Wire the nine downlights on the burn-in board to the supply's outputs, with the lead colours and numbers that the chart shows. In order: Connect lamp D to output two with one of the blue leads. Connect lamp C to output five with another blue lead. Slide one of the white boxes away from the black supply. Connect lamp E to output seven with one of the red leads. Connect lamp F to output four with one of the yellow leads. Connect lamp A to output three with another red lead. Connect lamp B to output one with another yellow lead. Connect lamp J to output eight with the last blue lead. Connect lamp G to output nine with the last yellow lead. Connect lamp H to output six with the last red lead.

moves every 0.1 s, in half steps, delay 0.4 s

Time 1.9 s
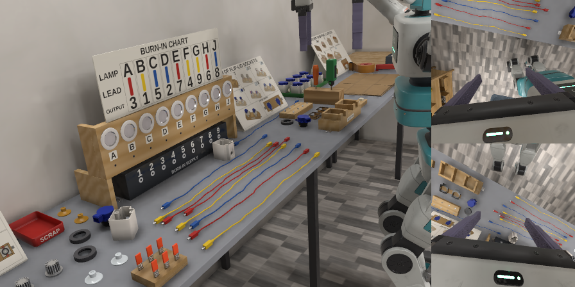C520 R575559631500600500469500405128e634505675 L595548548500600500531500595128e633502487

hold
B500500503
B500500509
B500500518
B500500528
R500500497 B500500537
L501500499 B500500545
B500500552
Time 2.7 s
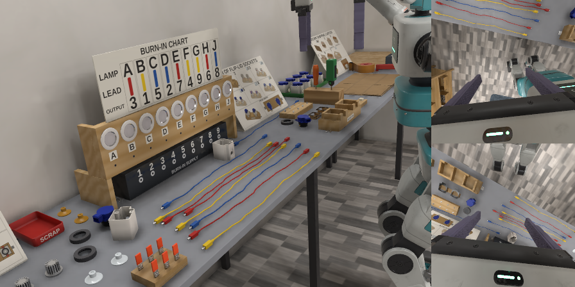C520 R574559628500600500472500404128e632505674 L596548546500600500528500596128e636502486

B500500558
B500500564
B500500570
L501500499 B500500574
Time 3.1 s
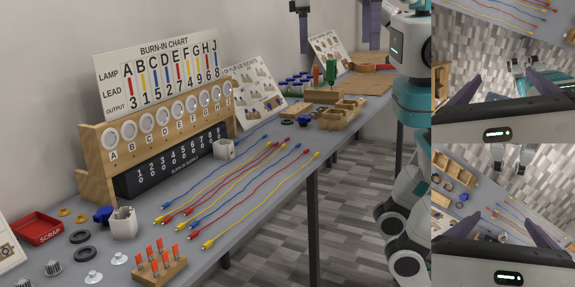C520 R570559613500600500485500401128e621505667 L603548535500600500515500599128e651502481

B500500577
B500500579
B500500579
R500500497 B500500579
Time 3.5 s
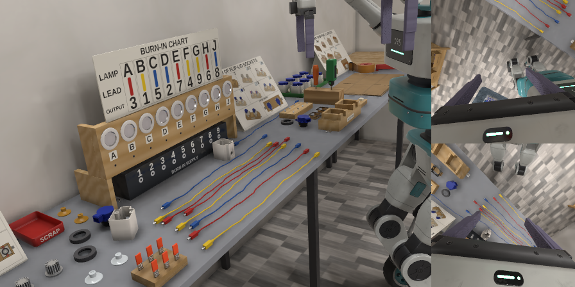C520 R567559590500600500506500400128e606505653 L616548520500600500494500600128e675502478

B500500578
R500500500 B500500576
B500500573
B500500568
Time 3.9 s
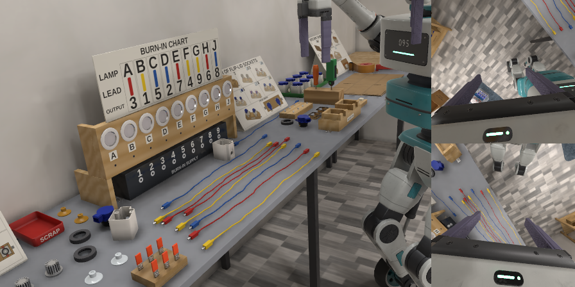C520 R571559563500600500530500405128e593505633 L635548507500600500470500595128e702502480

B500500562
B500500556
B500500550
R499500501 B500500542
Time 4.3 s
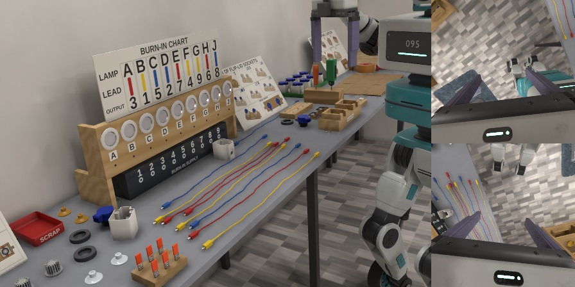C520 R580559539500600500551500414128e585506613 L655548500500600500449500586128e726502489

B500500533
R499500501 L497500500 B500500524
B500500516
R499500501
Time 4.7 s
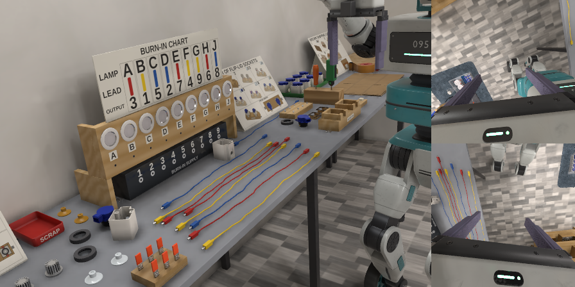C520 R589559525500600500564500423128e583506598 L669548497500600500436500577128e742502498

B504500501
B512500500
B522500500
B531500500
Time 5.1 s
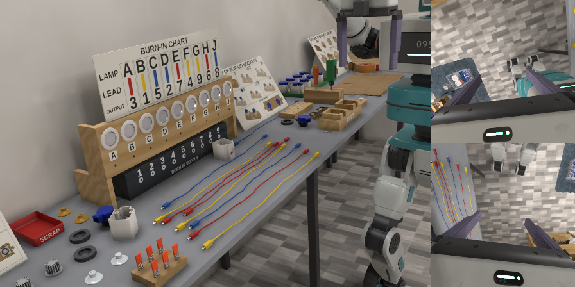C520 R592559520500600500568500426128e582506594 L674548497500600500432500574128e746502501

B539500500
B546500501
B552500501
B558500501
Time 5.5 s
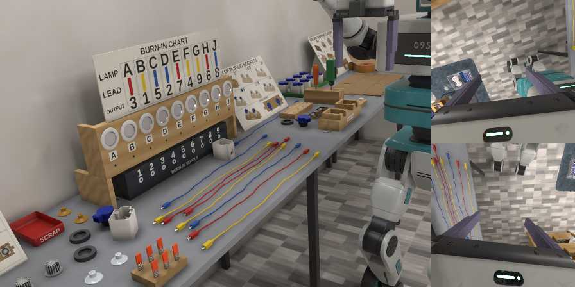C520 R586559515500600500568500426128e576505588 L668548491500600500432500574128e740502495

B562500500
B565500500
B567500501
B568500501
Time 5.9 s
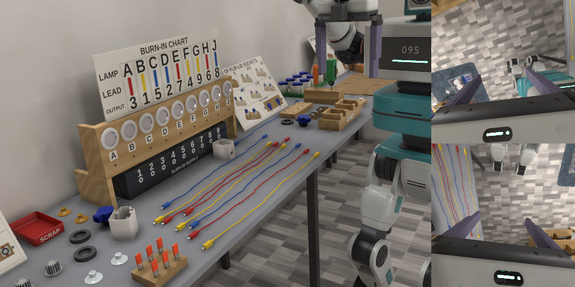C520 R569559499500600500568500427128e559505572 L651548476500600500432500573128e723502480

B567500500
B565500500
B561500501
B556500501
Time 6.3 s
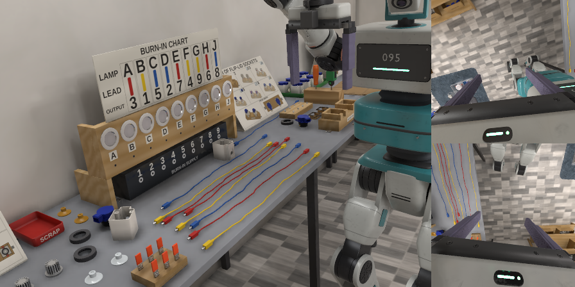C520 R547559479500600500568500427128e537505552 L629548456500600500432500573128e701502460

B551500500
B545500500
B537500500
B529500500
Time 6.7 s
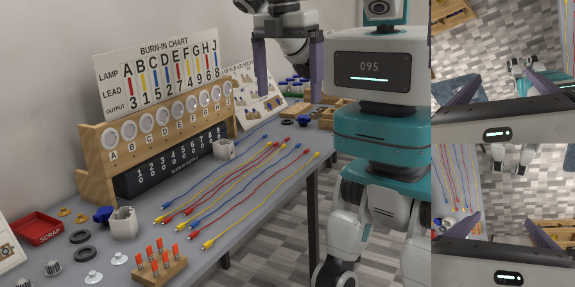C520 R527559460500600500568500427128e517506533 L609548437500600500432500573128e681502441

B520500500
B511500501
B503500499
B499500493
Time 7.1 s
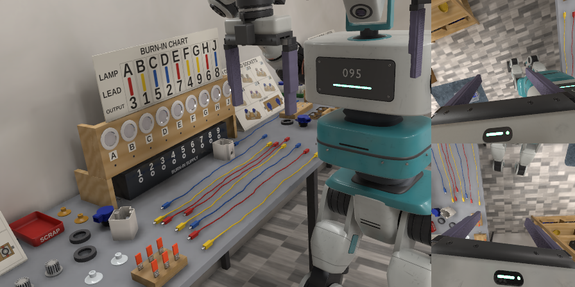C520 R515559448500600500568500427128e505506521 L596548425500600500432500573128e669502430

B499500485
B500500477
R497500500 L496500499 B501500469
R499500501 B501500461
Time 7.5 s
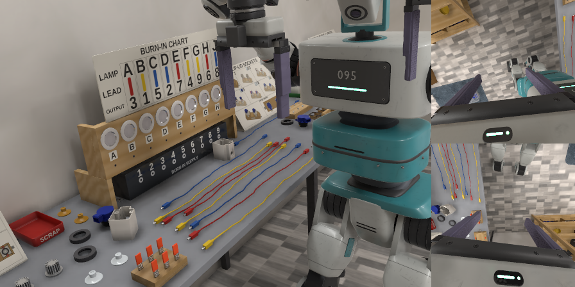C520 R513559447500600500568500426128e503506520 L594548424500600500432500574128e666502427

B501500454
B500500448
B500500442
B500500437
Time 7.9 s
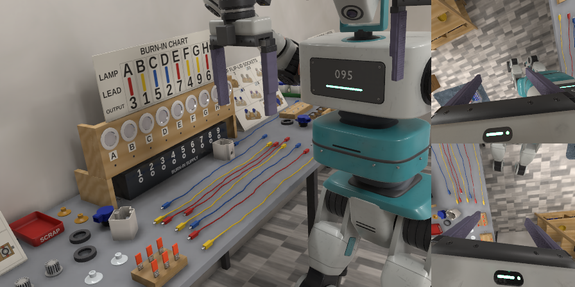C520 R506559456500600500560500420128e503505529 L585548424500600500440500580128e657502421

R499500501 B500500432
B500500427
L499500501 B500500424
B500500422
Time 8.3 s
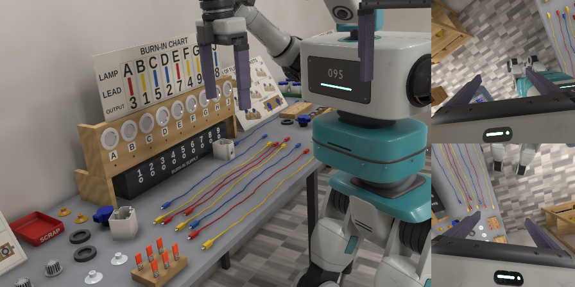C520 R497559473500600500545500411128e507505546 L569548428500600500455500589128e640502413

B500500420
R501500501 B500500419
B500500419
B500500420
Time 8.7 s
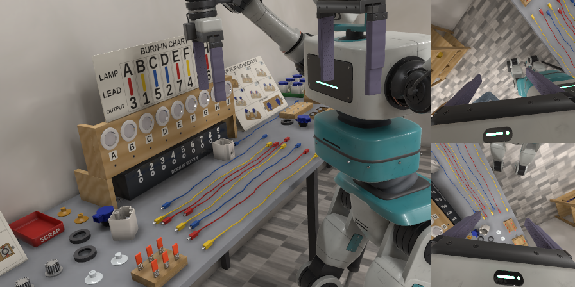C520 R489559497500600500524500403128e516506566 L549548437500600500476500597128e614501406

B500500422
B500500425
B500500428
B500500432
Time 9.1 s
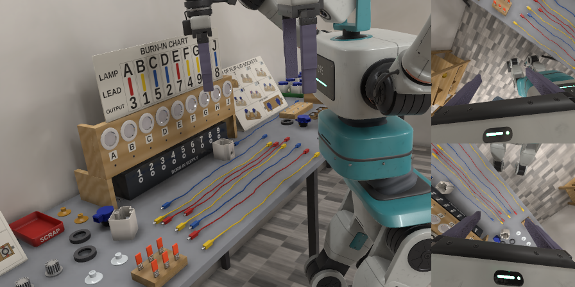C520 R488559525500600500499500400128e531506585 L531548452500600500501500600128e586501405

B500500436
B500500442
R499500499 B500500448
B500500455
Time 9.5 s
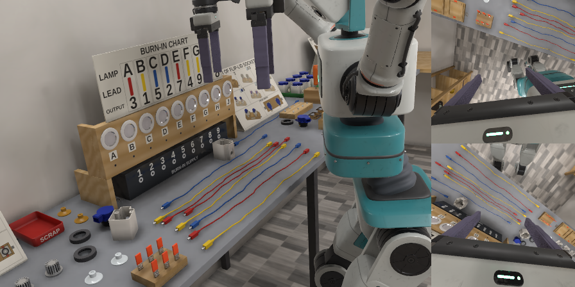C520 R493559550500600500476500403128e548506599 L518548468500600500524500597128e561501411

B500500462
L500500497 B500500469
B500500477
R500500497 B500500485
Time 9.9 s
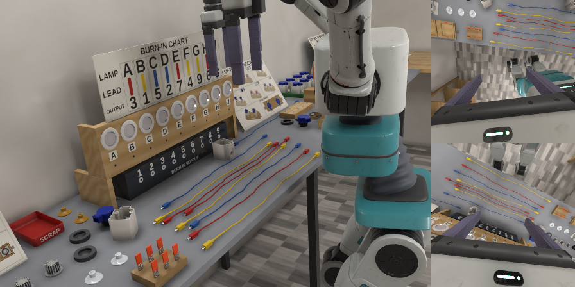C520 R499559566500600500461500408128e562506605 L511548482500600500539500592128e545501418

L501500499
hold
hold
hold
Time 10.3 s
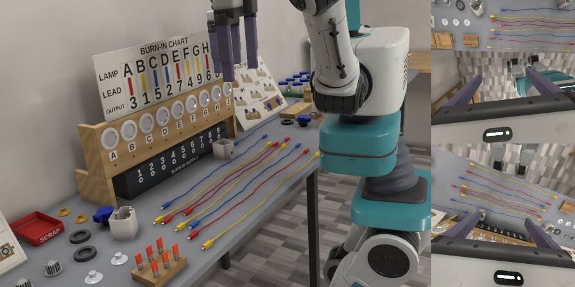C520 R503559573500600500454500411128e569506608 L509548488500600500546500589128e537502422

hold
L499500499
L493502493501496501500
L481508482503486503500
L468514470502476504500
L453522457503468506500
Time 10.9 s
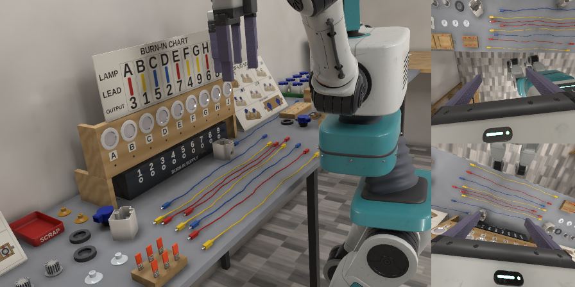C520 R503559573500600500454500411128e569506608 L509548488500600500546500589128e537502422

L442532444505460507500
L435544435506452508500e490558452
L432556429505448507500e485570451
L431572431505444507500e481580453
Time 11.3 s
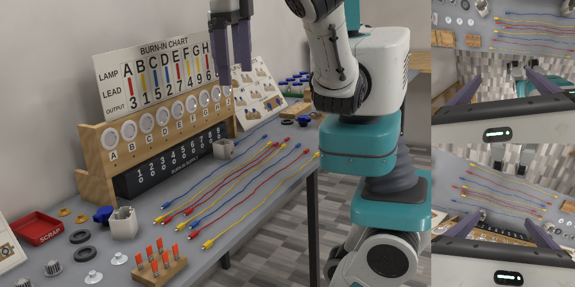C520 R503559573500600500454500411128e569506608 L504550483497600501534500594128e537506417

L431586436503442506500e477586457
L434598448503444506500e472592466
L439606463502448507500e466600475
L443610483502452507500e460602488
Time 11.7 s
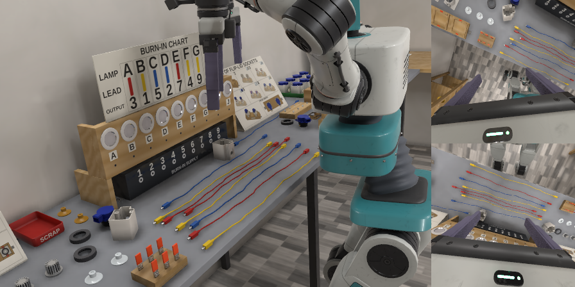C520 R503559573500600500454500411128e569506608 L489561469492600504497495600128e534522406

L449610505502456507500e457598499
L454606526502462510500e449594511
L459594544502468513500e449592523
L466580561503474514500e446580532
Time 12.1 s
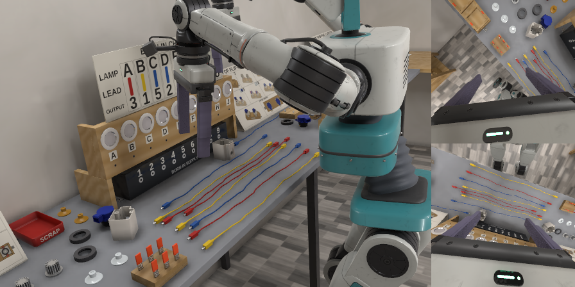C520 R503559573500600500454500411128e569505608 L476583459486599503458491590128e526544400

L473568570503480514500e449566540
L476550576505486515500e455558540
L483538574506490517500e462548541
L489526568508492515500e469536537
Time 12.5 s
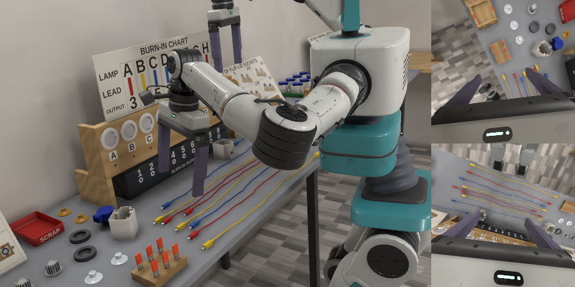C520 R503559573500600500454500411128e569506608 L466606466479598501435486575128e515564405

L493518558508494512500e475524534
L495512544505496510500e481516523
L497506530503500506500
L499500513503500503500
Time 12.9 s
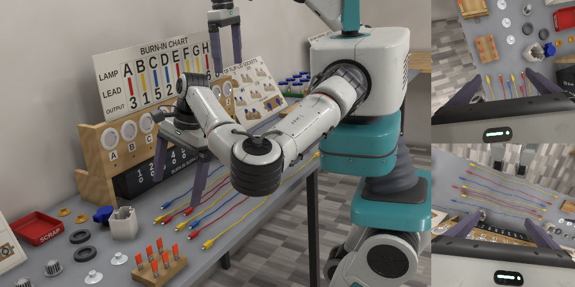C520 R503559573500600500454500411128e569506607 L461615480469595501430477568128e508573412

L500500503501500501500
hold
hold
R505512513500494497460 L499504504499500499460
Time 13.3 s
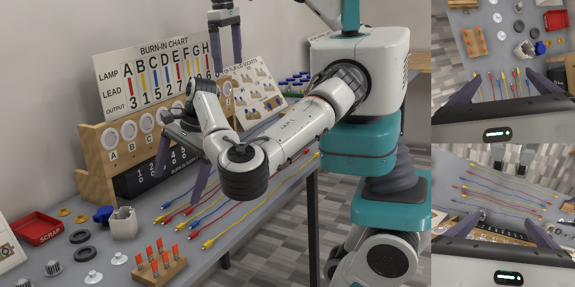C520 R503559573500600500454500411128e569505608 L460618491462593504430469564128e503578418

R511524526501488496460 L498506509497498500460
R516542545502482491460 L495510514494498500460
R521554557504474487500 L492512520494498500500
R525562564504470487460e504528539 L490514526492496500460
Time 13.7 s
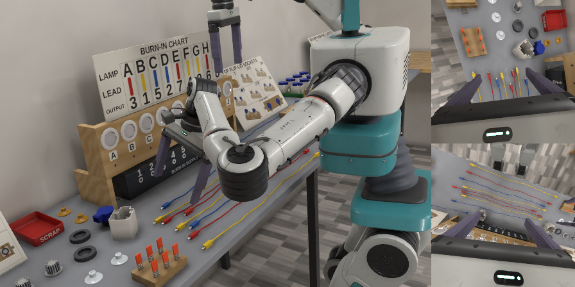C520 R503559573500600500454500411128e569506608 L460618491462592504430469564128e503578419

R527564568504470487460e507528539 L489516530489496500460e471514552
R527564571504468484460e506530538 L487520535489496500460e470502554
R527566571504468484469 L486522536489494500460e470498556
R527566571505468486500 L487522537487494499478e470496559
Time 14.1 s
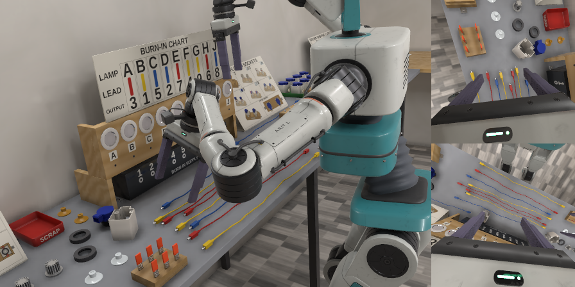C520 R507569584508600503470505405083e570511617 L459621494462593499429471564094e498582427

R527564571505468486500 L488520540486496501500e470492565
R527564571505468486500 L486520542487496502500e474490563
R526566573505468486500 L486520542489494500500e477488563
R526564573505468486500 L486518542487494499500e480486563
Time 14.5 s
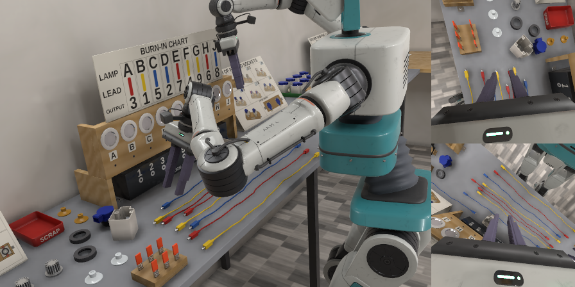C520 R513582598516598507492509401024e570517623 L456625501463592491427477564026e493583436

R526564573505470486500 L486516542487496499500e483482566
R526564573505468486500 L486514542489496500500e486478566
R526564575504468487500 L486512542489496500500e489476568
R526564575504468487500 L485510543487496499500e493478572
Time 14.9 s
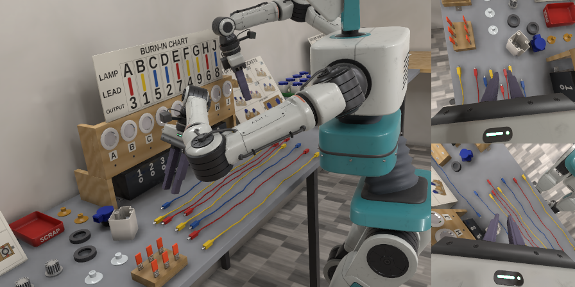C520 R518597614524596516518511402024e572524630 L453629510463591480424483563024e487581450

R526564575505468486500 L485510543487494499500e498478577
R526564575505468486500 L486514542489494500500e502478578
R523562575505468486500 L488518540489496500500e507480575
R524564574504468487500e514546523 L489522533490498502500e510490566
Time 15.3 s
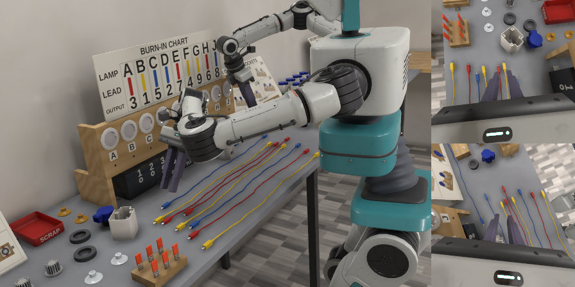C520 R525613632530592526545511411024e574533637 L449633520465588468421491561024e483575470

R524564571504468487500e517552523 L490526526493498502500e513502550
R521562566504470487500e516552521 L495526517494498500500
R516556556505472488500e513544515 L498524511
R512544541504478493500e513536512 L499520507497500500500
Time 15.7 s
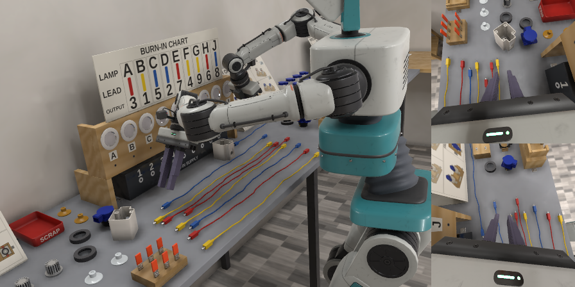C520 R530627649532587537567507426024e577541641 L446636529467584457419498558024e484571486

R507528525503486494500e509530508 L497514503
R502514513501492496500e504520504
R502504504 L500502500
hold
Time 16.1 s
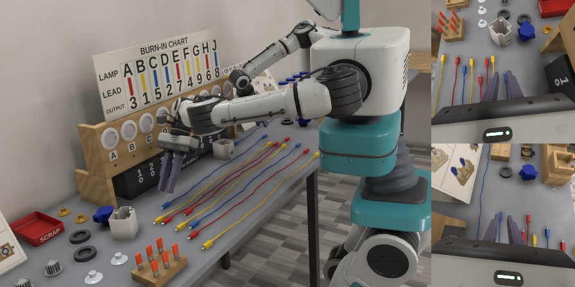C520 R535641663532583546582501442024e579551645 L445642533468582454418500557024e486573493

L500500500
R500502500 L499502501
R500510500501504501500 L497512500
R500522500501508501500 L496524499499498501500
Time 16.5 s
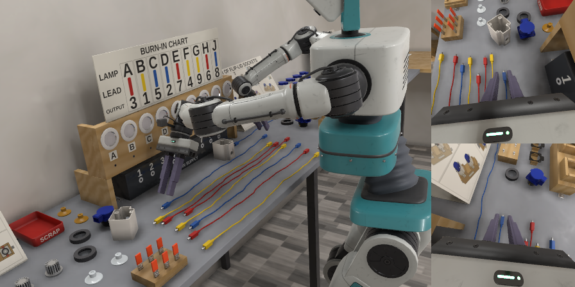C520 R535643665531582548584499446024e580554645 L445643533468582453418500557024e487574494

R500530500 L496530499
R499530501499502501500 L499528501
R500526500 L500524500
R499520499 L500520500
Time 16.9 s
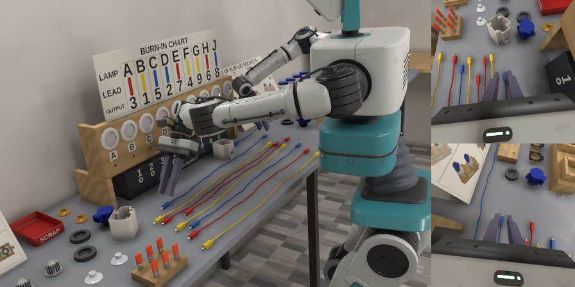C520 R535645665532582548583500445024e579555645 L444645533468582453418500557024e487575495

R500510500 L500512500
hold
R500500500
R500500500500502500476 L500498500500500500476
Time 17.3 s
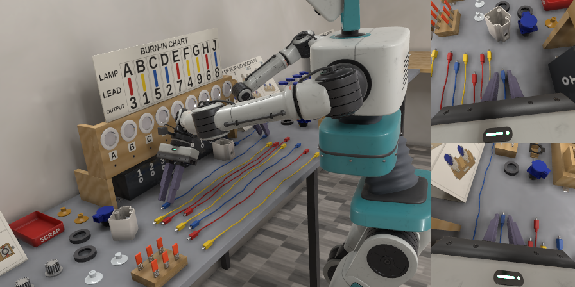C520 R535651665532582547582500443024e578559644 L444651533468582452417500556024e489578496

hold
hold
L500500500
hold
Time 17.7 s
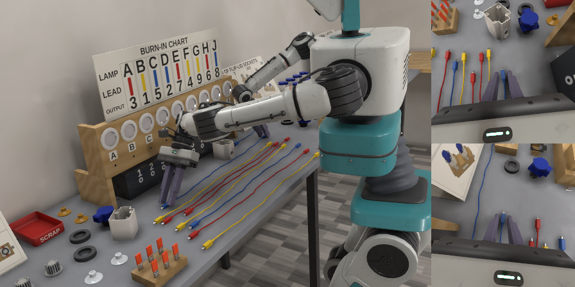C520 R535652665532582547582501443024e578559644 L444652533468582452417500556024e489578496

hold
hold
hold
R490488491501496501500 L499486504503506500500
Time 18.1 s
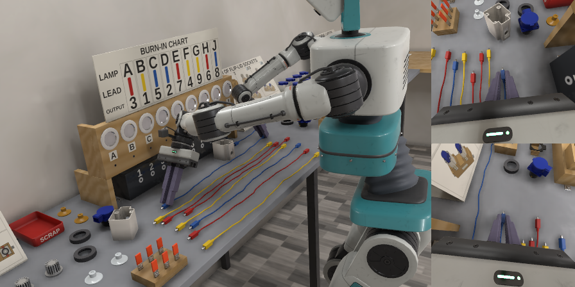C520 R535652665532582547582501442011e578559644 L444652533468582452417500556011e489578496

R481474477500492503500 L499470510503512500500
R471462457499484504500 L498466511503520500500
R465460438499476507500e494466495 L499472513503526500500
R461458424499470510500 L498476514503530500500
R461460418498468509500 L498480517503534500500
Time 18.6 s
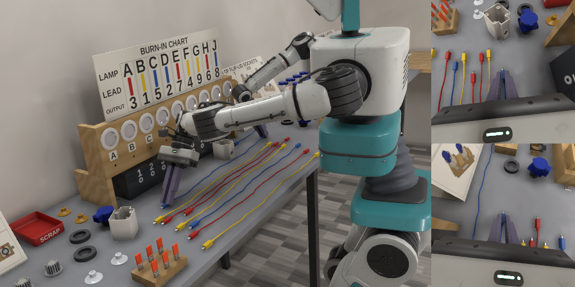C520 R534650664531582548583501444011e577557644 L444650534466582454419499559011e487576494

R463464417498466509500 L499482518504534501500
R463464417499466510500 L499484518504534501500
R464464415498468511500 L499484516503534500500
R464466415496468510500e482474484 L498484517503534500500
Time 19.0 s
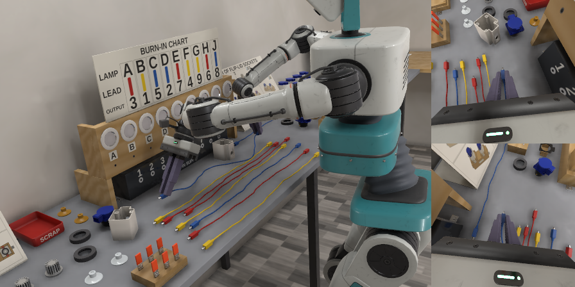C520 R526641649516584552592507462011e576551643 L443644537457583464433498574011e485572488

R464466415498466509500 L498484517506534500500
R464464415498466509500 L499484518506534500500
R464464415498466511500 L499484518504534501500
R461464415498466511500 L501486520504534501500
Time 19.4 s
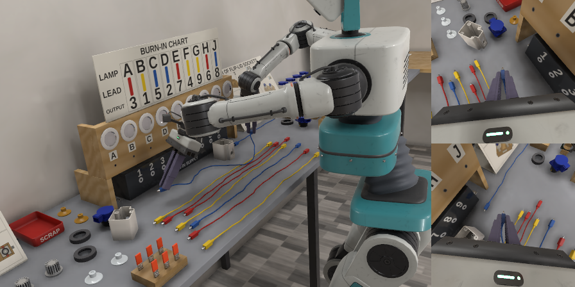C520 R518633630495585552598514486011e573546640 L443640541449583479455495589011e483569481

R454466420498466511500 L499488521504534501500
R447468424498466509500e478482477 L498488523504534501500
R435468432498466509500e476480473 L500488524504534501500
R422468440498466511500 L498488526506534500500
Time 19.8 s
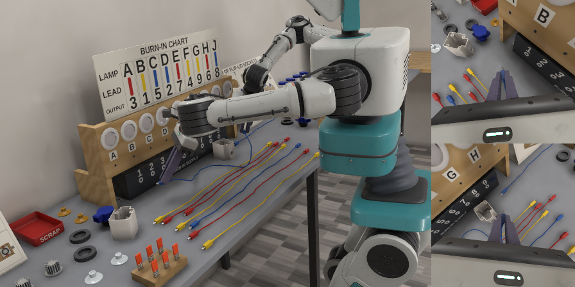C520 R510625611475585547597522512011e568542636 L443636545445583496480492598011e482566473

R413470450498468511500 L498490526504534498500
R406474460498468511500 L498490526503534500500
R400476470498468511500 L497492527504534501500
R396482477498470511500 L498496528506534500500
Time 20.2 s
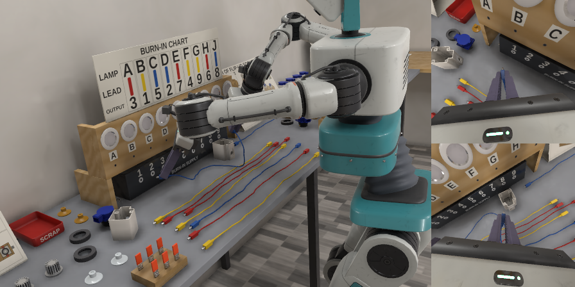C520 R497617595459583537589528536011e563538630 L443634550445583513506488599011e482565466

R394488482498470511500 L494504530504534501500
R397498484498470511500e481520485 L491514533504534501500
R413516494498474509500 L486528530504528501500
R435532500499478507500 L481536529503522500500
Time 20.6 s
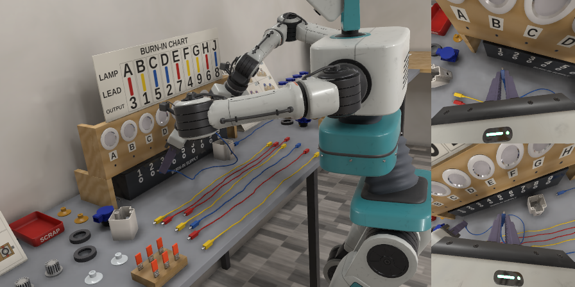C520 R476612587445580525576535555011e559540626 L442632556451582529532486594011e482564462

R456536503499484507500 L484536526503516500500
R472530504497488506500 L488528519503512500500
R487518505 L493516507
R497506503
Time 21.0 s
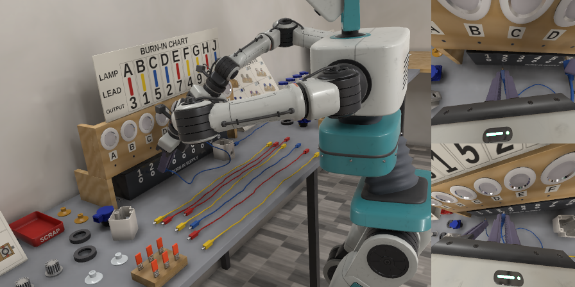C520 R456613584437577511561540569011e554546623 L440636563459581542553483583011e482567463

hold
hold
R496502504503500500500 L493498505499500501500
R493502507 L488498508
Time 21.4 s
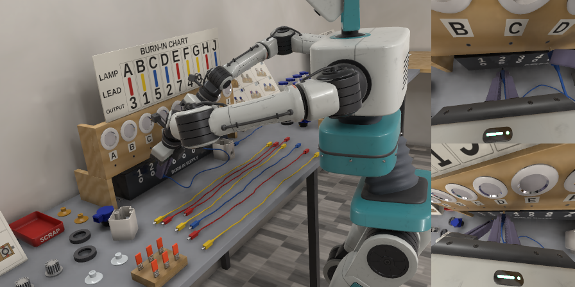C520 R450618584434574505554543573011e554550624 L437641566463580546559482579011e482570464

R492502509 L489498509
R489500509 L490500507
R490498507 L490500507
R490500507 L490500507
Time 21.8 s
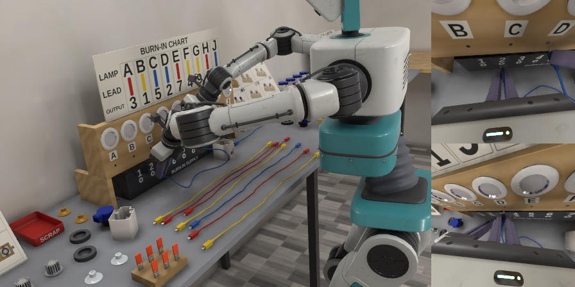C520 R450618584434574506554542573011e554550623 L436641567462580546559483579011e482569465

R489500509 L489500509
R486500512 L486500512501500501500
R482500513 L482500513
R481502515 L481500515
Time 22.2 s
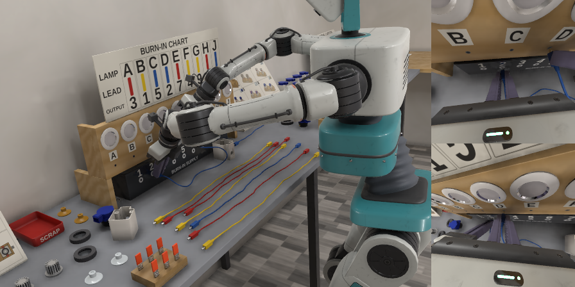C520 R448618586434574506554542573011e553550622 L434641568462581545559483579011e482570468

R479502516 L479500516
R478502518 L481500515
hold
hold
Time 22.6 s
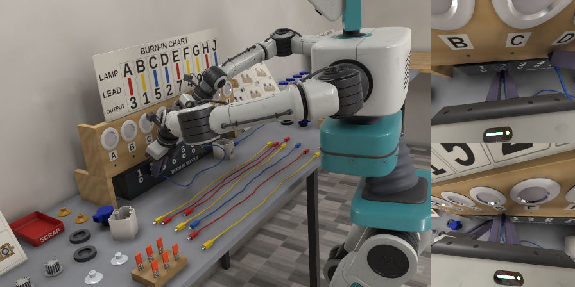C520 R447618587435575506554541573011e553551622 L433641569463581545559483579011e482570470

hold
hold
R489502509 L488500510
R496502504 L495500506
R499502501 L499500501
